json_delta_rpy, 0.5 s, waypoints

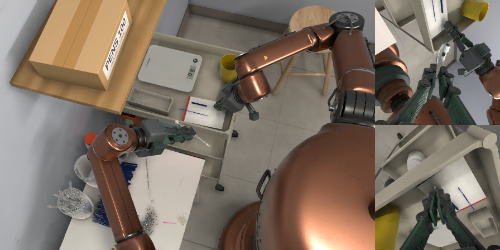R 399 -366 813, 39 -14 -91, 34 94 0, 3. L 457 -173 959, -57 -51 -64, -34 -57 75, 7. Camera 314 209 1976, 14 -37 -92, -96 -28 -3

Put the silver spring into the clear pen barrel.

{"right": {"position": {"x": 33.8, "y": 27.3, "z": 78.5}, "rotation": {"roll": 10.6, "pitch": -6.0, "yaw": 0.5}, "grip": 0.00}, "left": {"position": {"x": 0.0, "y": 0.2, "z": 0.1}, "grip": 0.00}}
